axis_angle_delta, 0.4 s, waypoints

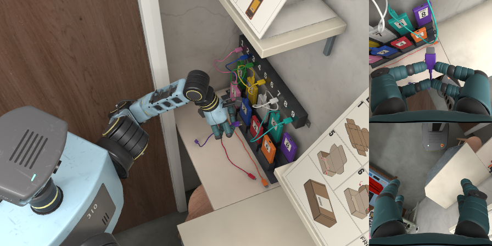R 330 -81 565, 0 0 -100, 0 100 0, 112, tips 19 -66 131, 19 66 131, -19 66 131, -19 -66 131. L 243 510 292, 41 18 -89, 41 -91 0, 9, tips 19 12 107, 19 -13 107, -19 -5 108, -19 6 108. Base. Camera 502 -124 1240, -34 50 -80, 87 49 -6

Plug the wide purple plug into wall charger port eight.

right position: 0.0 -0.1 0.0; rotation: 0.70 -0.72 0.04 0.1
left position: 1.8 1.2 5.8; rotation: 0.14 -0.19 0.97 10.3; gripper: 0.0; thumb: 0.0 -1.0 -0.8; index: 0.0 1.6 -1.4; middle: 0.0 1.8 -1.7; ring: 0.0 -1.7 -1.6
base: 0.0 0.0 0.0
